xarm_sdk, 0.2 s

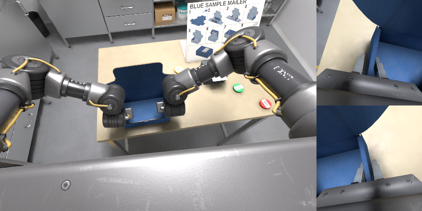R 462 -80 882, 49 4 -87, 6 -100 -1, 20. L 442 134 881, 49 3 -87, 7 -100 0, 27. Base. Head -6 63. Camera 111 -6 1578, 45 -4 -89, -10 -100 0
right.set_servo_cartesian([462.4, -80.2, 881.8, -179.6, -29.4, 3.4])
right.set_gripper_position(155)
left.set_servo_cartesian([441.7, 134.2, 880.6, 179.9, -29.7, 4.2])
left.set_gripper_position(210)
base.move(0.0, 0.0, 0.0)
head.move(-5.6, 63.1)

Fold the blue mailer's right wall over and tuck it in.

right.set_servo_cartesian([463.3, -80.2, 880.3, -179.7, -29.7, 3.4])
right.set_gripper_position(280)
left.set_servo_cartesian([442.3, 134.5, 879.6, 180.0, -30.0, 4.1])
left.set_gripper_position(279)
base.move(-0.1, 0.0, 0.0)
